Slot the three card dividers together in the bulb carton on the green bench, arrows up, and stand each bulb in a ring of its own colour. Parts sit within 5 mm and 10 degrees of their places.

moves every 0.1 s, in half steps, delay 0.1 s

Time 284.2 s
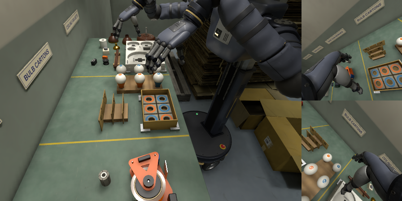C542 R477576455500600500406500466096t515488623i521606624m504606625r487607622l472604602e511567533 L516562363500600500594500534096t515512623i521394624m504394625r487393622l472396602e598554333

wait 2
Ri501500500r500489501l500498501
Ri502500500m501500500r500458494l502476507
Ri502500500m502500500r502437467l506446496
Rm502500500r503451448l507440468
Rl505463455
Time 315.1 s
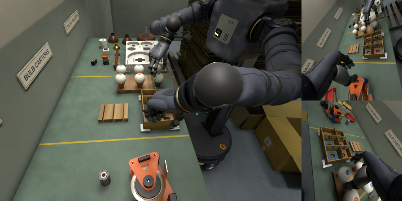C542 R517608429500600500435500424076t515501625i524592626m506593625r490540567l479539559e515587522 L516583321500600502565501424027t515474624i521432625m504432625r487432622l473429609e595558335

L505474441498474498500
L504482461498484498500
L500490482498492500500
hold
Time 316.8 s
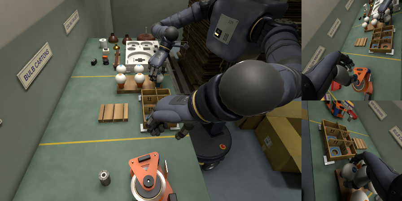C542 R516619429500600500436500423056t515508625i524580626m506579625r490540567l479539559e518592525 L517578310500600500577500436027t515474624i521432625m504432625r487432622l473429609e593552336

Rt500504500i500495500m500495500
R500498500t500499500i500495500m500500499
R500494500t500502500i500498500m500498500r500500499
R500482500t500510499i499496499m500495499r500500498l500500499
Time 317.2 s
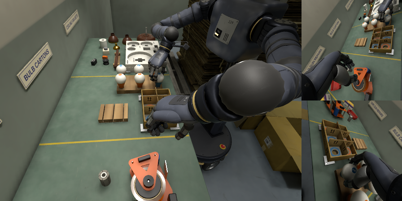C542 R517619429500600500436500423052t515509625i524576626m506576626r490540567l479539559e518592525 L517578310500600500577500436027t515474624i521432625m504432625r487432622l473429609e593552336

R500466500t501517498i499494498m500492498r500500497l500500497
R500440500t501519498i499492499m500492498r500500497e486478487
R500420498500500498500t501519498i499490499m500489498r500500497l501500497e483468478
R498412482r500500497e478458464
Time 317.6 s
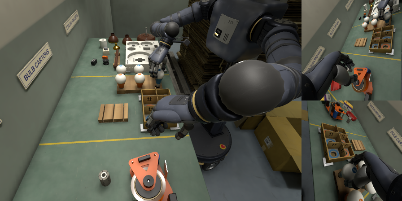C542 R517612428500600500436500423049t515511624i524575625m506575625r490540564l479539557e516588523 L517578310500600500577500436027t515474624i521432625m504432625r487432622l473429609e593552336

R493418460500500500500i499490498m500489497r500500497l501501498e479454442
R490444431m500490497r500500497l500500498e487464423
R488474409e498476412
R486494399r500501497l500501498
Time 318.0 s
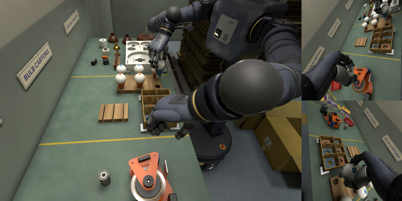C542 R515596420500600500436500423049t515510624i524574625m506574626r491540560l479540554e512580511 L517578310500600500577500436027t515474624i521432625m504432625r487432622l473429609e593552336

R486500397
R484500397
R484500397r499501499l500501499e524482413
R486500397e525468417
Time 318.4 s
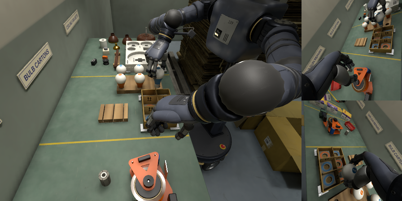C542 R512595398501600501436501423049t515510624i524574625m506574626r491541557l479540552e514575492 L517578310500600500577500436027t515474624i521432625m504432625r487432622l473429609e593552336

R486502397e522442425
R485504401r500501499l500501499e524428429 Le504494498
R486506411e531430434
R489512439e527456453
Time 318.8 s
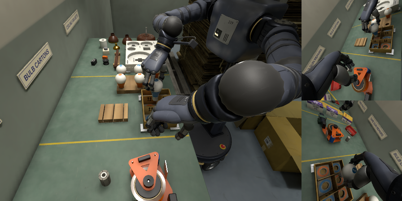C542 R509595376501600501436501423049t515510624i524574625m506574626r490542557l478542551e520564474 L517578310500600500577500436027t515474624i521432625m504432625r487432622l473429609e593552336

R492518465e517478476
R494516487e507492489
hold
hold
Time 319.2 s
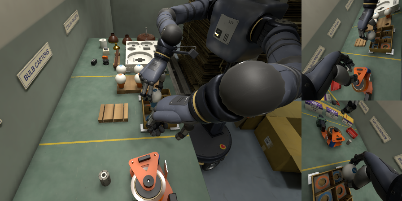C542 R508598366500600500436500423049t515510624i524574625m506574626r490542556l478542551e524557466 L517578310500600500577500436027t515474624i521432625m504432625r487432622l473429609e594552336

hold
R500516500e498500504
R498534500500500502500e498496502
R496550502502500502500
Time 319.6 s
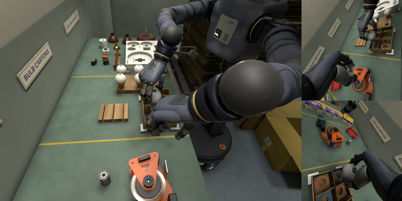C542 R508600366500600500436500423049t515510624i524574625m506574626r490542556l478542551e524557467 L517578310500600500577500436027t515474624i521432625m504432625r487432622l473429609e593551336

R498560502502500502500
R500558500
R500544500
R500536502
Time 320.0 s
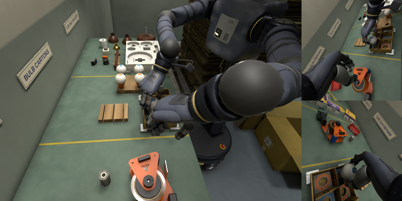C542 R507611367499600501436500423049t515510624i524574625m506574626r490542556l478542551e525561466 L517578310500600500577500436027t515474624i521432625m504432625r487432622l473429609e594551335

R500528502
R500518502
R500506500
hold
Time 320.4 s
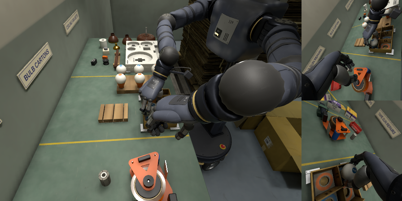C542 R507618367499600501436500423049t515510624i524574625m506574626r490542556l478542551e525564466 L517578310500600500577500436027t515474624i521432625m504432625r487432622l473429609e594551335

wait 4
R500498502
hold
hold
hold
R500500500t500510499i500496499m500495498
Rt500499500i500499500m500499500
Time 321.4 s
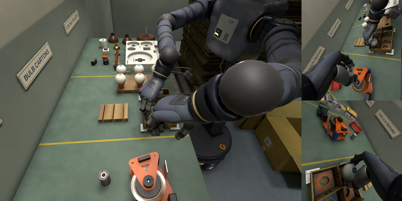C542 R507618367499600501436500423049t515510624i524574625m506574626r490542556l478542551e525564466 L517578310500600500577500436027t515474624i521432625m504432625r487432622l473429609e594551335

R500502500t500499500i500501500m500501500
R500498500t500498500i500503500m500503500
R500482500t500497500i500504500m500504500
R500460502t500493500i500511500m500512500r500499502l500499501
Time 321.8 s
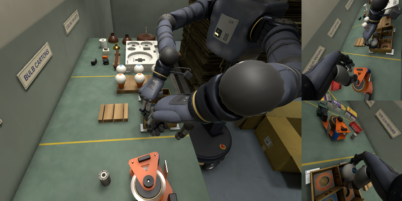C542 R507618367499600501436500423054t515507624i524577625m506577626r490542556l478542551e525564466 L517578310500600500577500436027t515474624i521432625m504432625r487432622l473429609e594551335

R499434510t500490500i500516500m500516500r500497503l501497503
R495422523t500495500r500499506l500499504
R486442556t500499500r500499504l500499503
R478474589t500502500r500500503l500499505
